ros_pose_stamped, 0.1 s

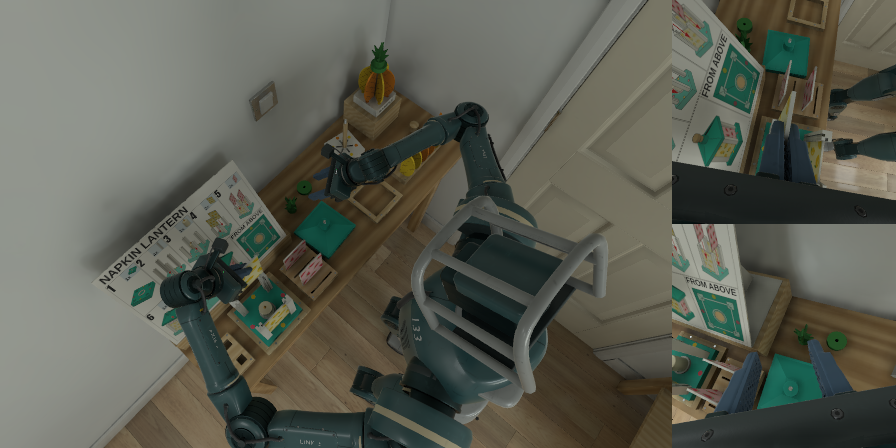R 480 -212 256, 65 18 -74, 27 -96 0, 50. L 521 75 287, -15 -56 -82, -96 27 0, 3. Base. Camera 205 239 1247, 17 -35 -92, -90 -44 1
right_pose: {position: {x: 0.4796, y: -0.2115, z: 0.2558}, orientation: {x: -0.924, y: -0.129, z: -0.357, w: 0.049}}
right_gripper: {position: 0.0504}
left_pose: {position: {x: 0.5209, y: 0.0747, z: 0.2865}, orientation: {x: 0.576, y: -0.759, z: 0.185, w: 0.240}}
left_gripper: {position: 0.0032}
base: {forward: 0.0000, left: 0.0000, turn_left: 0.000}

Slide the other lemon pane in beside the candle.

right_pose: {position: {x: 0.4796, y: -0.2117, z: 0.2557}, orientation: {x: -0.924, y: -0.128, z: -0.357, w: 0.049}}
left_pose: {position: {x: 0.5273, y: 0.0866, z: 0.2712}, orientation: {x: 0.577, y: -0.761, z: 0.182, w: 0.237}}
left_gripper: {position: 0.0002}
base: {forward: -0.0001, left: 0.0000, turn_left: 0.000}
